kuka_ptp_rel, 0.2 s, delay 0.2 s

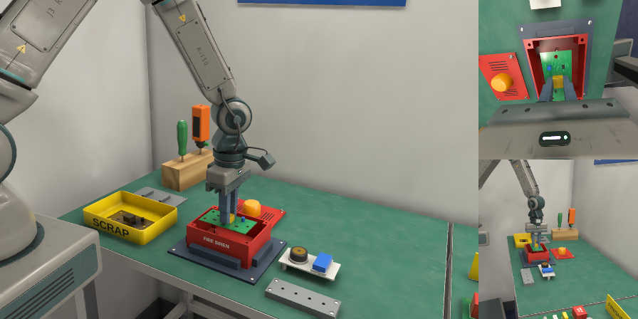R joints 27 33 -14 120 16 28 44, 401 -267 82, 0 0 -100, -99 11 0, 19. Torso joints 548. Base. Camera -272 -551 486, 87 34 -35, 38 -93 4

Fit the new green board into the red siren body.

PTP_REL {A1 0.70, A2 1.87, A3 0.85, A4 -0.25, A5 0.64, A6 -1.67, A7 -0.57}
GRIP(0.0)
